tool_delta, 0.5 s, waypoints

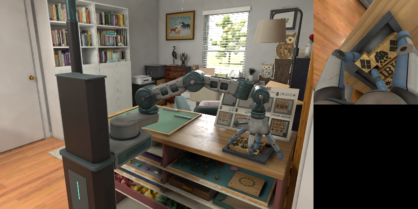R 447 466 920, 1 100 2, 65 -2 76, 52, tips 0 -35 157, 112 0 148, 0 36 157, -111 0 149. Base. Camera 500, 0 26 97, 100 1 0

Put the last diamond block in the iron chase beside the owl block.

R500512495474499500506t500496501i499500501m500502501r500500500 B500500500
